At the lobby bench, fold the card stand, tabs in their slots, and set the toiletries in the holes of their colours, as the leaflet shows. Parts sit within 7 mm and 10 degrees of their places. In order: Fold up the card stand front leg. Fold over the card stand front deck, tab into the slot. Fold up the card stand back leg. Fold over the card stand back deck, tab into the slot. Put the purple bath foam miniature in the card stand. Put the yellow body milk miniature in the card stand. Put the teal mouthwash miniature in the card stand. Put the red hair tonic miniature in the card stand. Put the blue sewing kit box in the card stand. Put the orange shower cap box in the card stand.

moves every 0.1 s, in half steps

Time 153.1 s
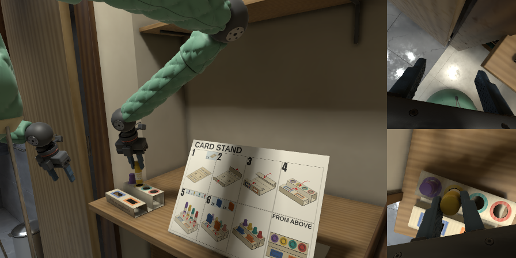C511 R442583511509594533596500473026e524461436 L368591508511593536596500470071e239514489

R500508500
R501514499497500503500
R500520497
R500530497
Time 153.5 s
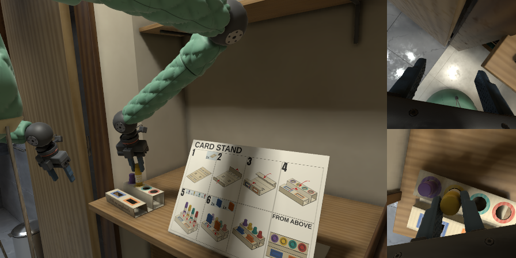C511 R442586511507595530596501474026e524463436 L368591508511593536596500471071e239514489

R499542496e486536508
R499548496e484536509
R500542497e486532508
R499532496
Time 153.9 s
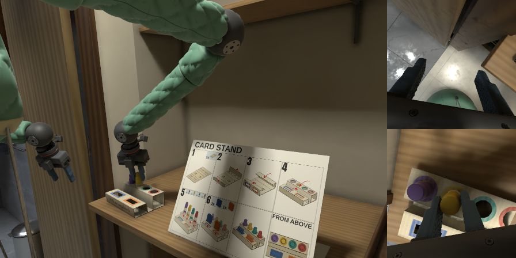C511 R441597511507595530596501474026e522470437 L368591508511593536596500471071e239514489

R500516497
R500504497
hold
hold
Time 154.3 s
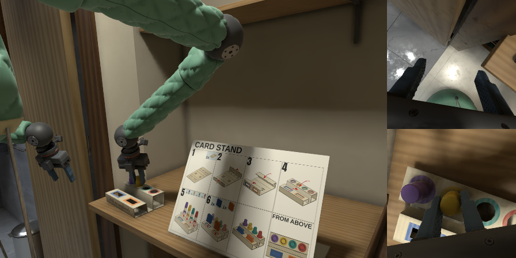C511 R441599511507595530596501474026e521472437 L368591508511593536596500470071e239514489

R500498497501500501513
R500496497
hold
hold
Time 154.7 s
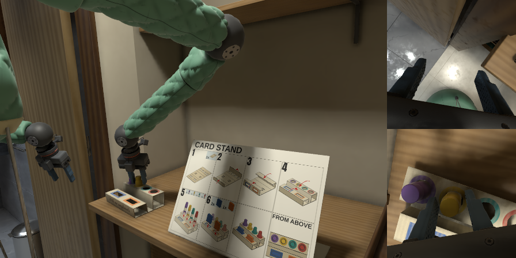C511 R441599511506595531596502474039e522472436 L368591508511593536596500470071e239514489

hold
hold
R499490496
R499456490e503474503
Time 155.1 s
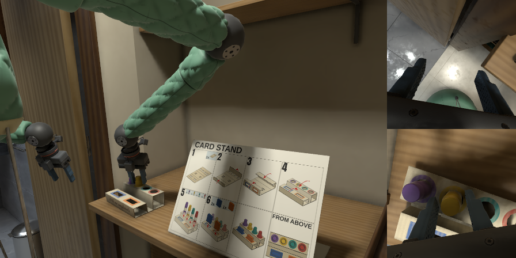C511 R441598511507595531596502474039e522472436 L368591508511593536596500470071e239514489

R505418487500502500500e513444499
R538404500501510499500e526430487
R576416514500518497500e534438474
R611442523499530499500e540460461
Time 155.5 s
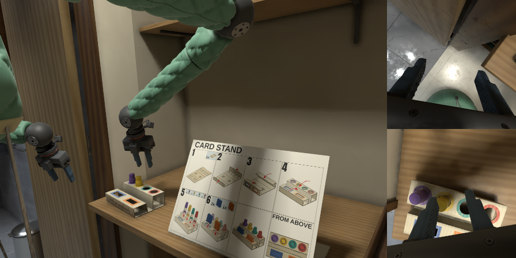C511 R452580512510595530594501465039e528459432 L368591508511593536596500470071e239514489

R632468522500538500503e540482455
R640492510501544499500e536496456
R637502501501548499504e531508457
R632506493500550497500e527512461
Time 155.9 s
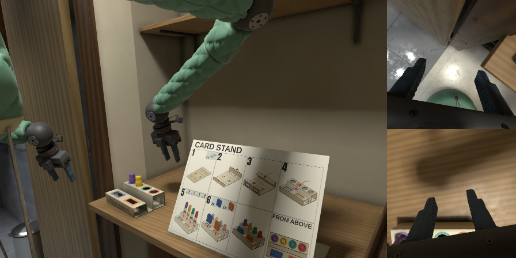C511 R481579515520595525577501436043e537456422 L368591508511593536596500470071e239514489

R634512486500552497500e526520460
R628514480501550499500e523520463
R628512474501548499500e523520460
R630512467500546497503e521518461
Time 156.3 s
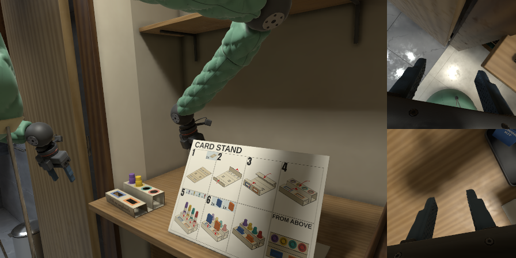C511 R505582511528594518553500415043e543458411 L368591508511593536596500470071e239513489

R629508463500542497500e523512457
R626502454500540497500e523510454
R621498443501538499500e526506446
R611498428501532499500e528502439
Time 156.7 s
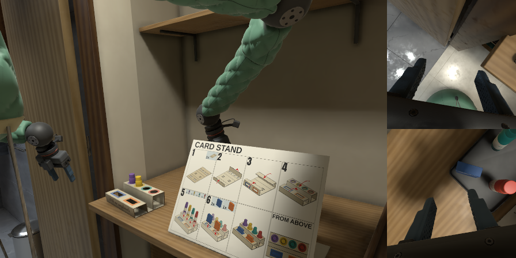C511 R535583501533594508522500403046e549459399 L368591508511593536596500470071e239513489

R601502415501528499500e528504433
R590508409500524497500e525504433
R580516413499518499500e521508437
R558518433500512500500e513510458
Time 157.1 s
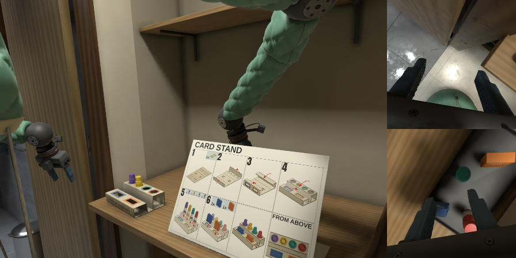C511 R553586483535594502507500400046e556459384 L368591508511593536596500470071e239513489

R540516455
R518508478
hold
R499498499
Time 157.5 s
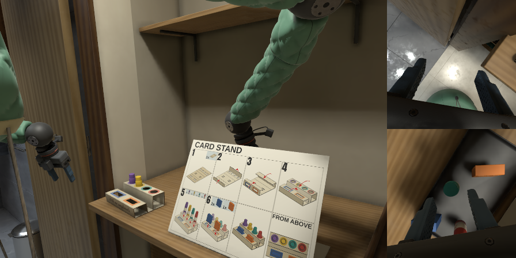C511 R556588479535594502505500400046e557459379 L368591508511593536596500470071e238513489

hold
hold
R500496497
R506508497
R511530498
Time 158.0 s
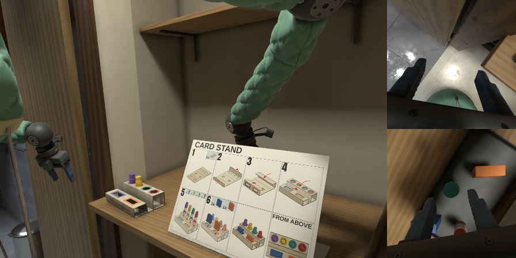C511 R557589479535594502505500400046e557460379 L368591508511593536596500470071e239513489

R517546498500500500497
R518546499e488534528
R514536498
R509520498
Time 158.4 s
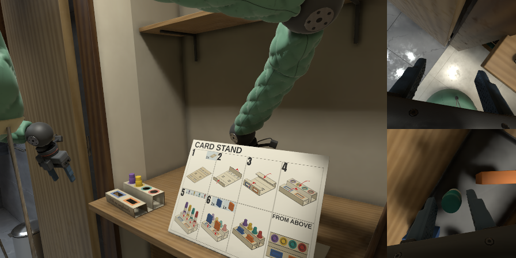C511 R560599479535594502505500400043e555465382 L368591508511593536596500470071e239513489

R504508496500500500479
hold
hold
hold
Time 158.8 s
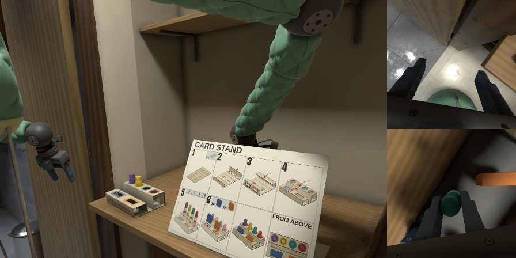C511 R561599479535594502505500400026e555466382 L368591508511593536596500470071e238513489

R496474501
R490428509e504466502
R473396527500496500500e504448507
R450392546500490500500e498448524
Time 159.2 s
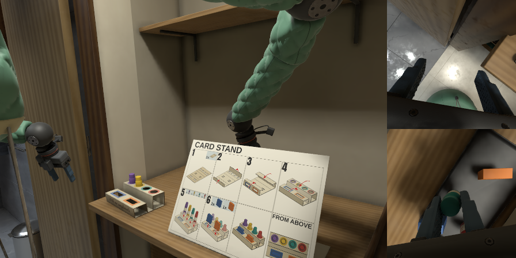C511 R557585484535594503508500400026e556459381 L368591508511593536596500471071e238513489

R425410563500482500500e486462553
R408434577500474500500e479474566
R393460579500468500500e473490577
R385478573500462500500e468498578
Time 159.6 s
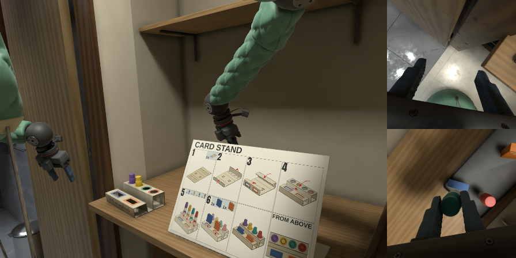C511 R540573498534594508524500403026e553452392 L368591508511593536596500470071e239513489

R376490560500458500500e469504572
R371494548501454501500e469500567
R364504530501450501500e469508561
R360500520500446500500e468508560
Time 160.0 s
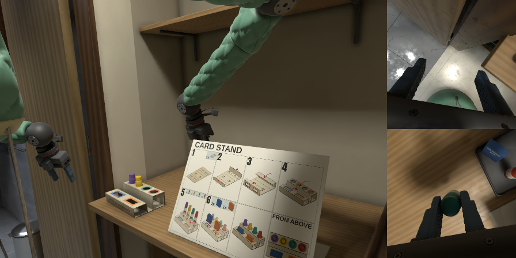C511 R512572509529594519555500416026e547451405 L368591508511593536596500471071e239514489

R360506507500444500500e468506557
R359508497501444501500e468506554
R360508487501446501500e471510546
R362512477500446500500e467514550
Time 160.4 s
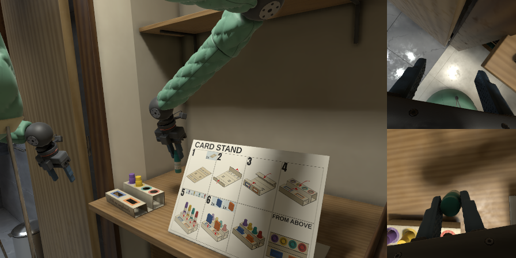C511 R478575509518594530586500449026e541452415 L368591508511593536596500470071e239513489

R364516470500450500500e464514552
R370524465500458500500e464526549
R391528470500470500500e466536542
R423536476499482501500e469538537
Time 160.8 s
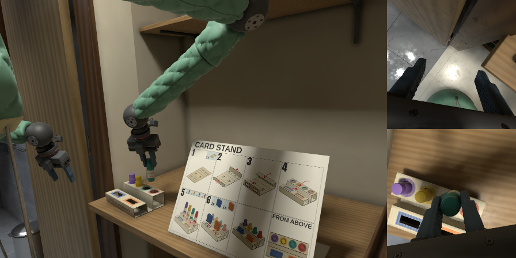C511 R453581503509594534597499474026e535456424 L368591508511593536596500470071e239514489

R460528486e479532522
R488512492e491518508
R499498496501500501500e496504504
Re496504504
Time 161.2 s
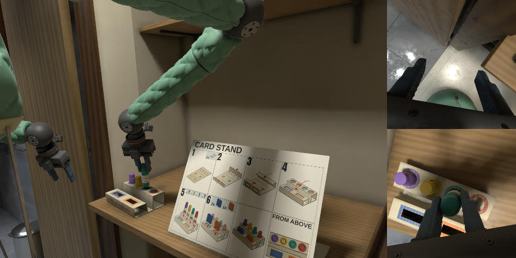C511 R450584502508594534597500476026e533460426 L368591508511593536596500470071e239514489

hold
R501500499
R501508499496500501500
R500512497494500503500
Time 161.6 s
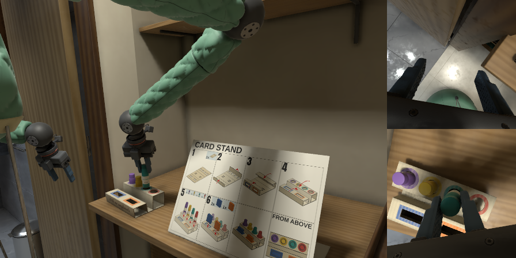C511 R450585502508594532597500476026e532460427 L368591508511593536596500471071e239514489

R500514497
R500524497e488520511
R500536497e485526514
R499544496
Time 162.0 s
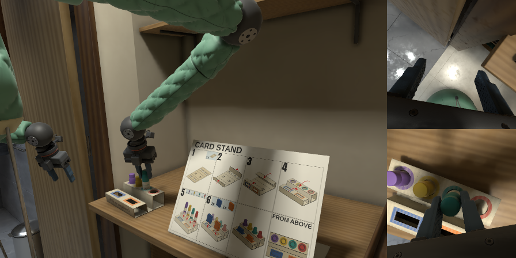C511 R450590502507595531597501476026e531464428 L368591508511593536596500471071e239514489

R499546496e492552497
R499540496e496560487
R500526497e499554484
R500510497e500534489
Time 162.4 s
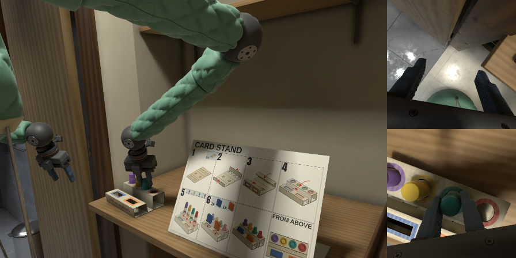C511 R450599502507595531597501476026e531474425 L368591508511593536596500470071e239514489

R502502496e497512500
Re496504504
hold
hold
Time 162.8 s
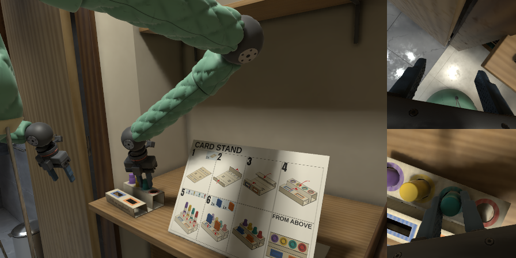C511 R450599502507595531597501476026e531476424 L368591508511593536596500470071e239514489

R500496497500500500513
hold
hold
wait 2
R500496497
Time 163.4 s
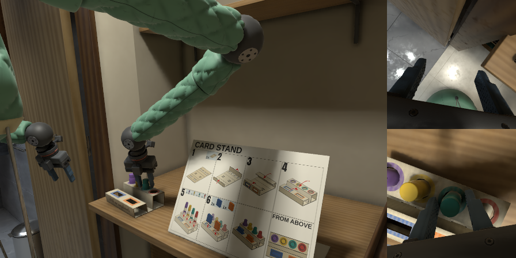C511 R450599502507595531597501476039e531476424 L368591508511593536596500470071e239514489

R499472493
R498432489e513460496
R516410496500510500500e519442494
R552414515500530500500e522448485
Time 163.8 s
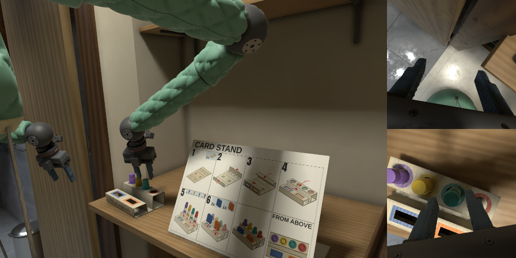C511 R451588501508595531596501474039e534468423 L368591508511593536596500470071e239514489

R589432532500548500503e524462478
R616458534499558501500e524484470
R626482525499566501500e523504466
R621500511499570501500e518518467
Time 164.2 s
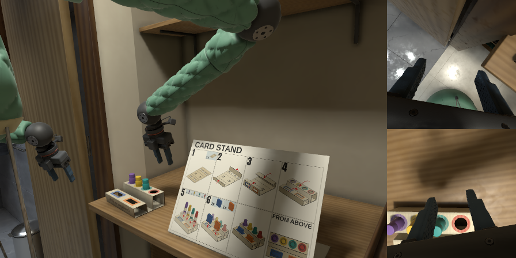C511 R470579507517595526582501443042e540463415 L368591508511593536596500470071e239514489

R608512499500568500500e511526476
R601518494500568500500e506530480
R599520493500570500500e505532482
R595518491500568500500e502534485
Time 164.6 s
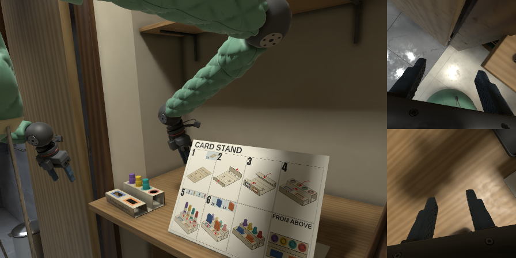C511 R493582508527595514543501410042e543468409 L368591508511593536596500470071e239513489

R594516487500568500503e502532485
R597516479500570500500e505528479
R598512462500570500504e510526472
R592506437500570500500e519518455
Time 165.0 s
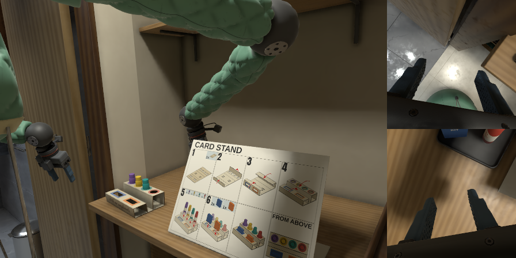C511 R516586503529596497487500401046e545474403 L368591508511593536596500470071e239514489

R580500416500564500500e527510437
R572496401500558500500e530506426
R555498409500542500500e525504433
R540502431500526500500e516506453
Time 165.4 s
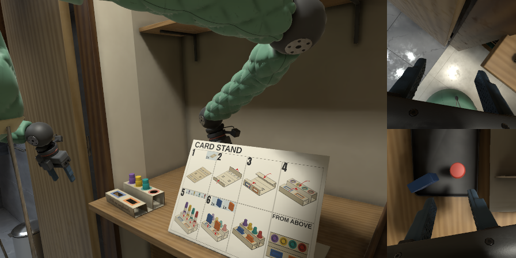C511 R531587485525596485448500414046e552474387 L368591508511593536596500470071e239513489

R519504461499510501500e505508482
R508502485499504501500
hold
hold
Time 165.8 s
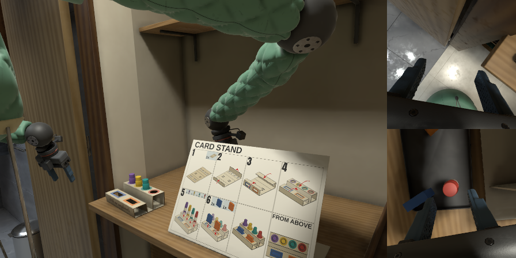C511 R534588481524596483444500417046e553474383 L368591508511593536596500470071e238513489

hold
R506520492
R515542489501500499497
R516550488
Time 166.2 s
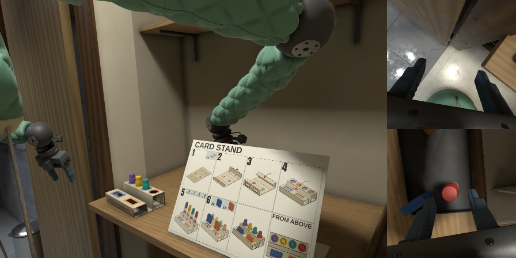C511 R535592480524596483444500417046e553477383 L368591508511593536596500470071e239513489

R513542491e490524512
R507530493
R504512496500500500479
R502504496
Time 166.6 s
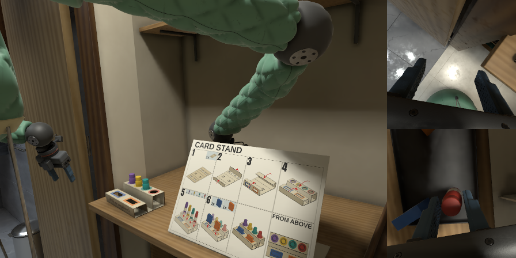C511 R537599479524596483444500417026e552480383 L368591508511593536596500470071e239513489

hold
hold
R499492499500498500500
R494458505500496500500
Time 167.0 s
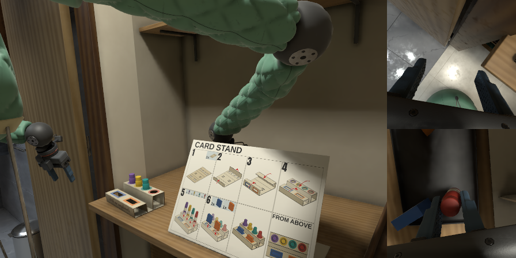C511 R537599479524596484444500417026e552480383 L368591508511593536596500470071e239513489

R484420521500492500500e505464512
R463410548500476500500e497458538
R440426574500458500500e485464566
R423460587500442500500e471484584
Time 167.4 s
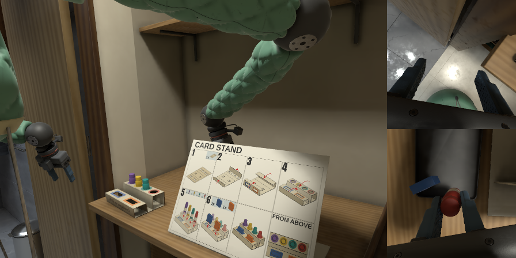C511 R529583488527596488460500409026e552472389 L368591508511593536596500471071e238513489

R418484589500432500500e465496583
R410498577500426500500e466498575
R411500557501426501500e472496558
R408498530501426501500e478496544
